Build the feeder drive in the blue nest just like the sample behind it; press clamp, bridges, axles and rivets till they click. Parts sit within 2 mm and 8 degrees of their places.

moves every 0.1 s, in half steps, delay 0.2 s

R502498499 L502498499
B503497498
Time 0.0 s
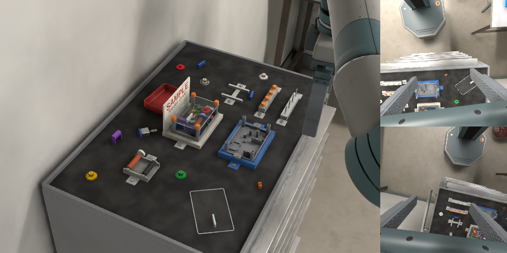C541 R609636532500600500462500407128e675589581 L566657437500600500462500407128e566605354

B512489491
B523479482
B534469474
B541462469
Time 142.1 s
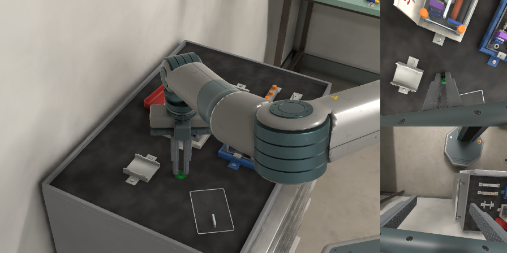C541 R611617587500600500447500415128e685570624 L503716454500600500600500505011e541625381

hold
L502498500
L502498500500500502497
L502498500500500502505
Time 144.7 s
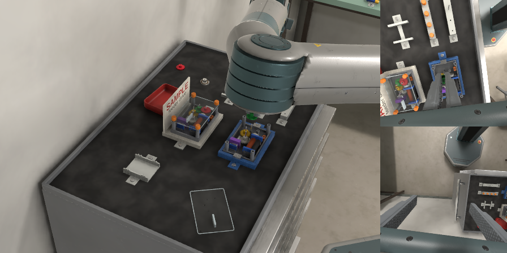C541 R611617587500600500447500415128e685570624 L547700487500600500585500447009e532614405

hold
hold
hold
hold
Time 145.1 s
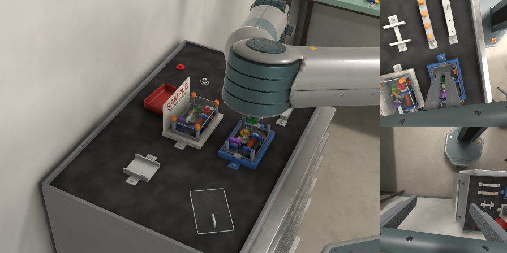C541 R611617587500600500447500415128e685570624 L547703487500600501585500447009e532615405

L500500500
L500504500
L500508500
L500510498
L502508499
L502508499
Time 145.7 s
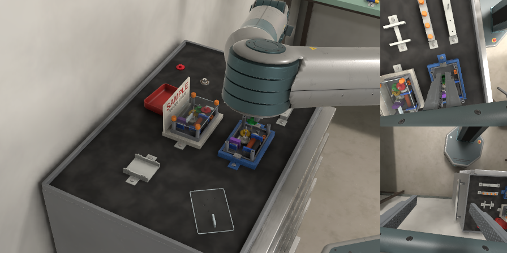C541 R611617587500600500447500415128e685570624 L546704487500600501585500447009e532616405

L502506499
hold
hold
hold
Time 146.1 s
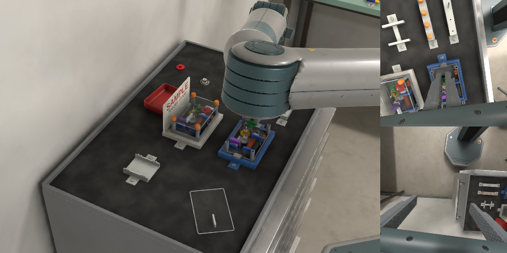C541 R611617587500600500447500415128e685570624 L546705487500600501585501447009e532616405

L502498499
L502494499
L502490499
L502488499
hold
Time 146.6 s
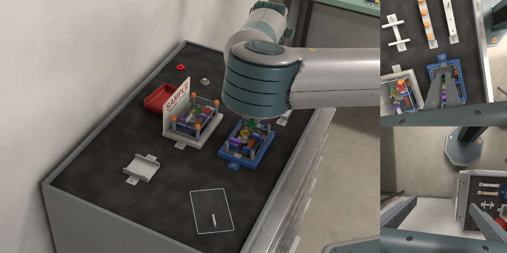C541 R611617587500600500447500415128e685570624 L546705487500600501585500447009e532616405

hold
hold
hold
hold
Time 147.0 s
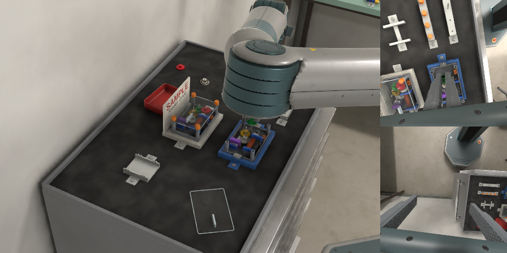C541 R611617587500600500447500415128e685570624 L546703487500600501585500447009e532616405

hold
L500498498
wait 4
L502500499
hold
L504502499
L504504499
L502506499
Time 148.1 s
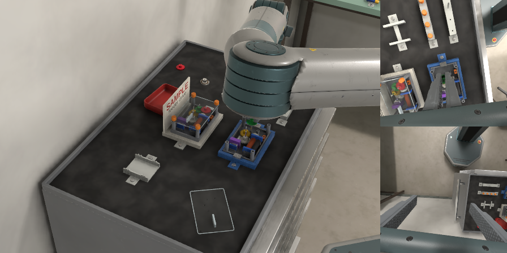C541 R611617587500600500447500415128e685570624 L546704487500600501585500447009e532616405

L502508499
L502506499
L502506499
hold
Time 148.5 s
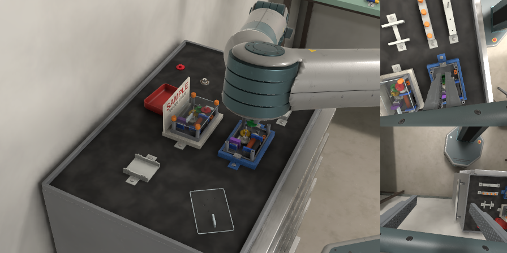C541 R611617587500600500447500415128e685570624 L546705487500600501585500447009e532617405

hold
hold
L502498500
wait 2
L502516500
L502530499500500500510
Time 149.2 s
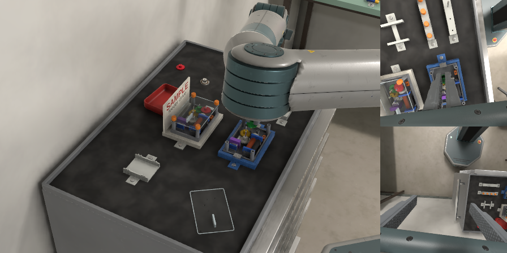C541 R611617587500600500447500415128e685570624 L546705487500600501585500447009e532617405

L502530499500500500504
hold
hold
hold
